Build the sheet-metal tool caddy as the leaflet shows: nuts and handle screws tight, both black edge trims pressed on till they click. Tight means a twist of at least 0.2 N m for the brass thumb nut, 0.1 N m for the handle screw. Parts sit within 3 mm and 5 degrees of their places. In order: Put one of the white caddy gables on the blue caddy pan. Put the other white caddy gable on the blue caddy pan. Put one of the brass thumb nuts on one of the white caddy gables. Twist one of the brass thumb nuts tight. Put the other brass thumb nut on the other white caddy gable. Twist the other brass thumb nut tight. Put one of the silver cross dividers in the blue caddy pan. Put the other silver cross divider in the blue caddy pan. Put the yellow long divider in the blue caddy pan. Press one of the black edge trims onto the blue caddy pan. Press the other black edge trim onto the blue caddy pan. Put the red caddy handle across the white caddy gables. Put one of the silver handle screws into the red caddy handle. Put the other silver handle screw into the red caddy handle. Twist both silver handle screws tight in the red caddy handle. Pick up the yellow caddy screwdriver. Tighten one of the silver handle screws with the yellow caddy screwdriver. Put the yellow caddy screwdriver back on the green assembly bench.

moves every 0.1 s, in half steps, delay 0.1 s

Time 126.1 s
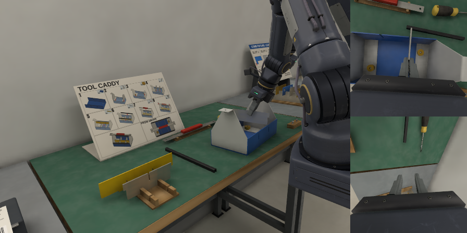C518 R611551545479586546426455551031e613462451 L568580491468590531568500573002e574465428

L503520497503500503500
L503526497501500502500
L501524496
L501518496
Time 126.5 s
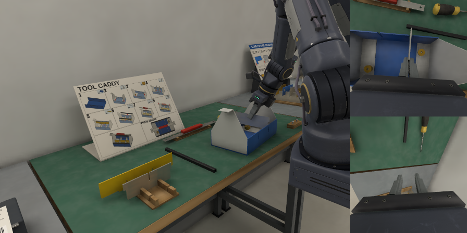C518 R611551546479586546426455551031e613462451 L569585491466588532569500573002e578467431

L501514498
L501512498
hold
hold
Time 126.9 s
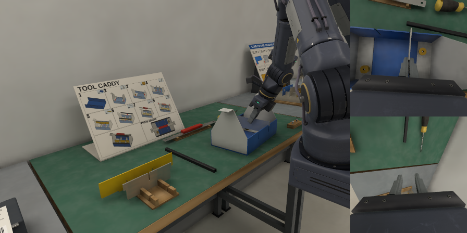C518 R611551546479586546426455551031e613462451 L569588491466588532568499573002e580469433

hold
L501518498
L501534496
L501530498
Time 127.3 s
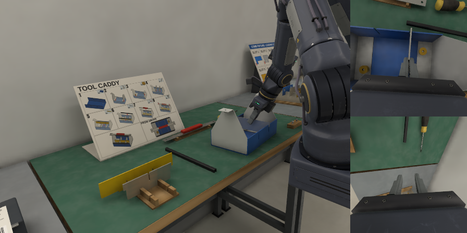C518 R611551545479586546426455551031e613462451 L569591491466588532568499573002e582471435

L501518498500500500520
L499508498
hold
hold
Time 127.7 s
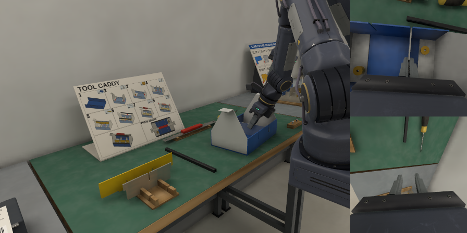C518 R611551545479586546426455551031e613462451 L569594491466588532568499573002e583472437

hold
hold
hold
hold
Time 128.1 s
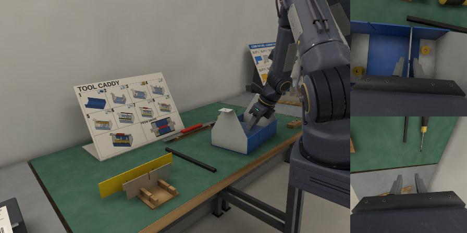C518 R611551546479586546426455551031e613462451 L569595491466588532568500573022e584473437

L511476489
L520452479500500500508
L527434462500498500500
L525434445501492498500
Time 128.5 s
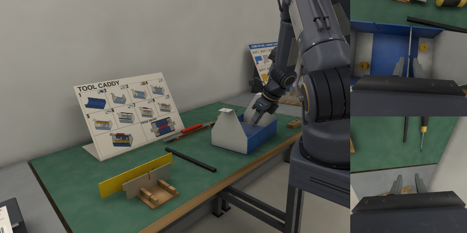C518 R611551546479586546426455551031e613462451 L572586487466588532568499573029e582466430

L516454415500480494500
L501482388496470491500
L481494377496464491500
L463494376496462493500
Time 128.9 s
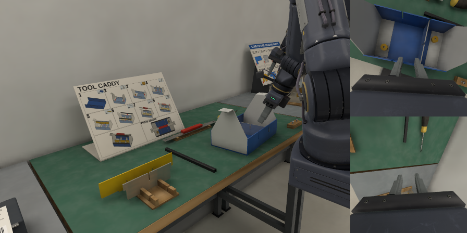C518 R611551546479586546426455551031e613462451 L572580465466591524552497585030e579458415

L446496386496462493500
L432496391495462495500
L422496398495462495500e457486443
L414496402495462497500
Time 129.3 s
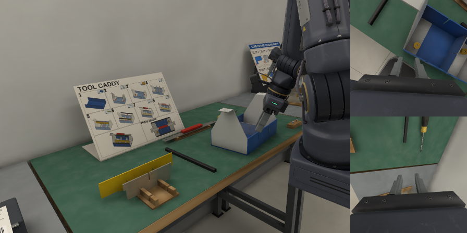C518 R611551545479586546426455551031e613462451 L558579442465593512526497596030e571453402

L410496412497464497500
L404496418496462499500
L398496423496462501500
L393496430495462503500
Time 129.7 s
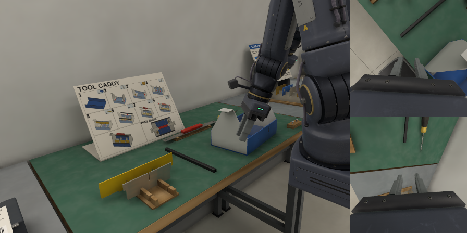C518 R611551545479586546426455551031e613462451 L537578424465594500499500600030e560453391

L390496438497462503500
L389498441497464505500
L388498447496464507500
L386498453496464507500
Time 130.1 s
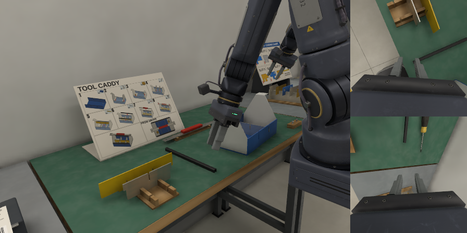C518 R611551545479586546426455551031e613462451 L513578412465593488471501596030e553454388

L381498458496464507500e463520538
L383500465495464509500
L384500469495466511500
L393500475497470510500
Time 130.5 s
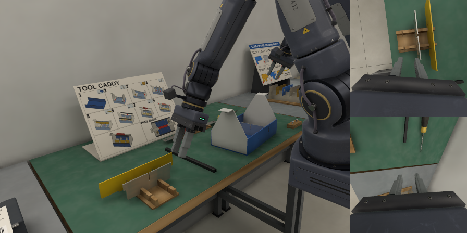C518 R611551545479586546426455551031e613462451 L487578404465590475446502584030e544459396

L414500481498476508500
L441500488498482508500
L472500497
L492498498
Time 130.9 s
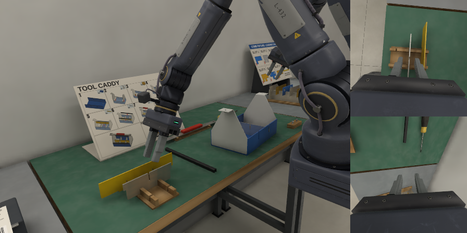C518 R610551545479586546426455551031e613462451 L473579402465588469435500576030e537464400

hold
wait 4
L502498501
hold
L504498501
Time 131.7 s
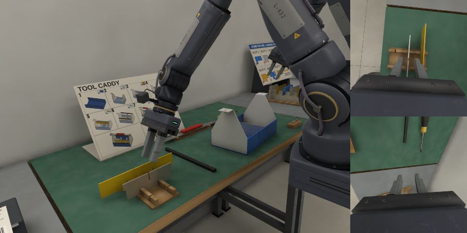C518 R611551545479586546426455551031e613462451 L473579402464588470435500576030e537464400

hold
hold
L505516503500498500492
L509532506
